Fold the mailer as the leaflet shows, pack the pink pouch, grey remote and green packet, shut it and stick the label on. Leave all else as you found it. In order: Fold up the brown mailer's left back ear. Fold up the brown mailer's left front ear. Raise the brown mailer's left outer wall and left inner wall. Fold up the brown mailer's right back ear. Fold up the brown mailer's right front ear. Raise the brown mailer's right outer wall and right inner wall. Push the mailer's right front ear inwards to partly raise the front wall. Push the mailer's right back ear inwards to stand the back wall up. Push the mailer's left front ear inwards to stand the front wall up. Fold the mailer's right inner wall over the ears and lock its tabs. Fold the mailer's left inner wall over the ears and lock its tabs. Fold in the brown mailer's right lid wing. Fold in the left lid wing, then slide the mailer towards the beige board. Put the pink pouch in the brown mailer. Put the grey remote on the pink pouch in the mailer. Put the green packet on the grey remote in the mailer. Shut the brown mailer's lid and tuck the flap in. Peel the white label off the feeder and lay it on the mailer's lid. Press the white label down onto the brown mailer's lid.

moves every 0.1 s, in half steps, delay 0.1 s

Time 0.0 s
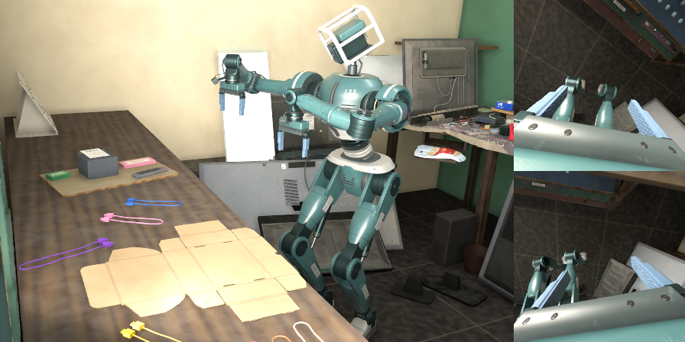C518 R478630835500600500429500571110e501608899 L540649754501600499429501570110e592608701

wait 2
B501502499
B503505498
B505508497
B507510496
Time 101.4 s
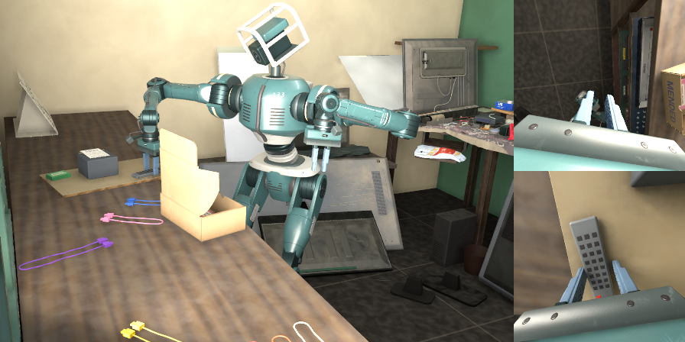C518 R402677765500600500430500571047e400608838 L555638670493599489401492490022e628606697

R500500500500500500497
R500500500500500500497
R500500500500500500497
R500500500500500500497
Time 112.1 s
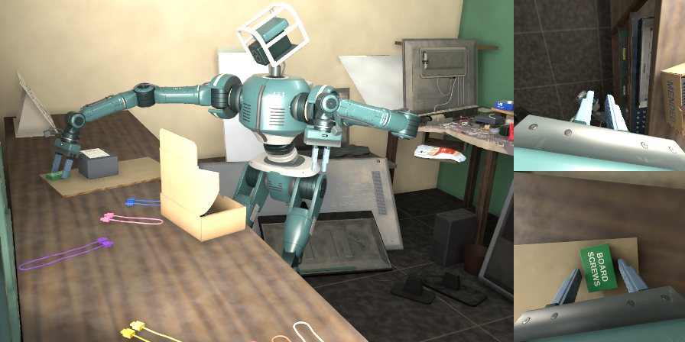C518 R318676747473593473429500570067e392608805 L555638670493599489401492490022e628606697

R500500500500500500497
hold
R500500500500500500497
hold
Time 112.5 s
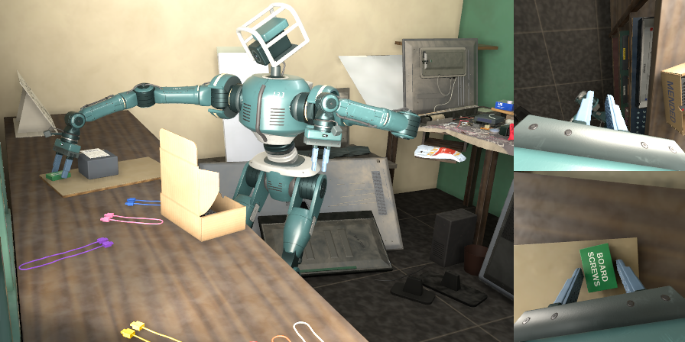C518 R318676747473593473429500570061e392608805 L555638670493599489401492490022e628606697

R500500500500500500497
hold
R500500500500500500497
hold
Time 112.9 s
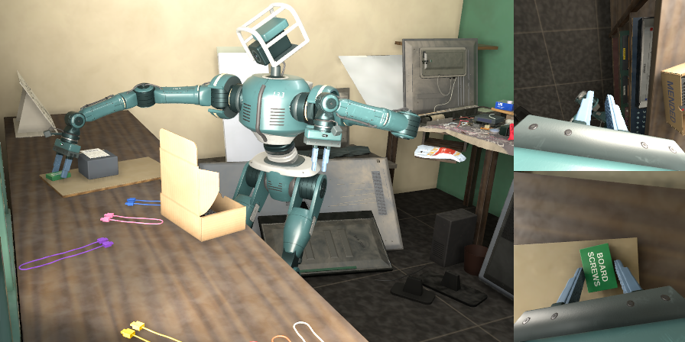C518 R318676747473593473429500570055e392608805 L555638670493599489401492490022e628606697

R500500500500500500497
hold
R500500500500500500497
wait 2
R500500500500500500497
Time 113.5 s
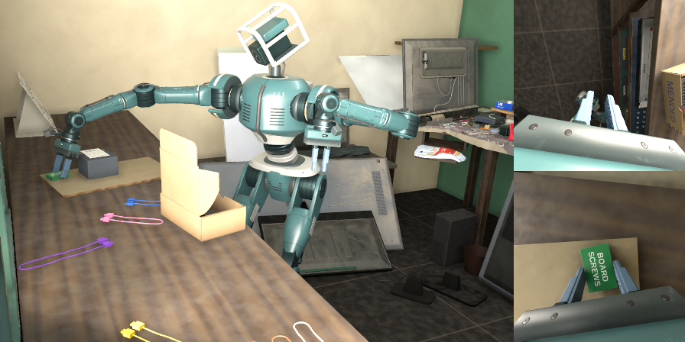C518 R318676747473593473429500570049e392608805 L555638670493599489401492490022e628606697

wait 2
R500494500
R500468500
R500436500
R502402499e502460512
R508386498
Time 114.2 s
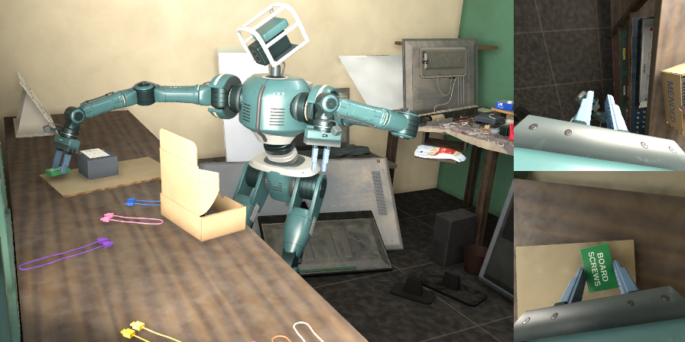C518 R319670747473593473429500570049e392606806 L555638670493599489401492490022e628606697

R541398487500488500500
R575428476502476499500
R602462466503468501500
R617490460500464500500
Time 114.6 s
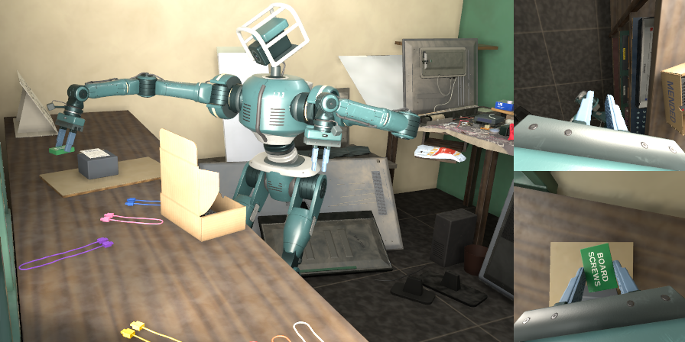C518 R327649744476593471423500564049e393599813 L555638670493599489401492490022e628606697

R623502459500462500500
R626506460500462500500
R625506458499462498500e503498510
R623506459501462497500
